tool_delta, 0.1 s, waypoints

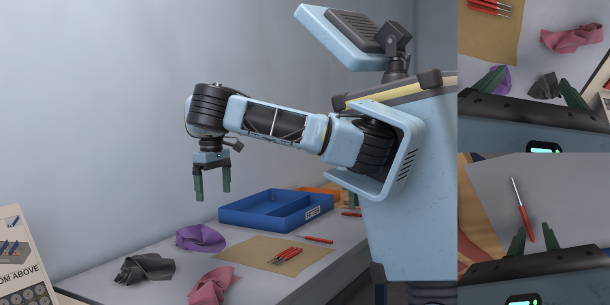R 459 482 1832, 0 100 0, -55 0 -83, 34. L -57 303 1358, 0 100 0, -61 0 -80, 110. Base. Camera 534, -1 14 99, 100 5 0

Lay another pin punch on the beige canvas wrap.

R500488511501500495500 L500500500 B500500500
